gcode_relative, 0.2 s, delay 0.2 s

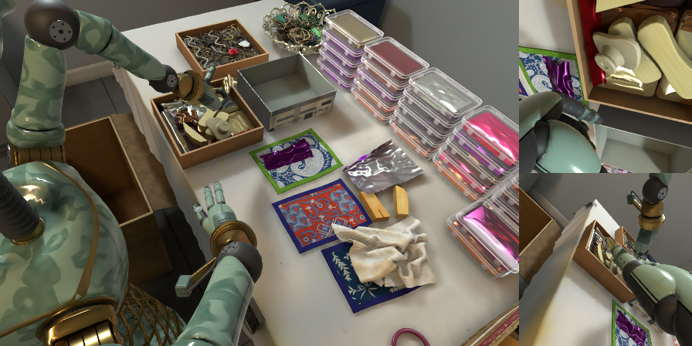R 308 -67 914, 11 15 -98, 25 95 18, 25, tips 47 87 62, 22 121 81, 3 128 86. L 489 296 912, 78 60 -19, -27 59 76, 61, tips 13 11 103, 13 -89 104, 5 -37 62. Camera 192 -335 1476, 34 50 -79, 87 -50 6

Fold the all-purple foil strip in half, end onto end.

T1 G91 G1 X-0.1 Y-0.3 Z0.0 A0.0 B0.0 C0.0 S24.8
T2 G91 G1 X5.4 Y-38.0 Z-5.6 A-11.2 B6.0 C-0.4 S60.9
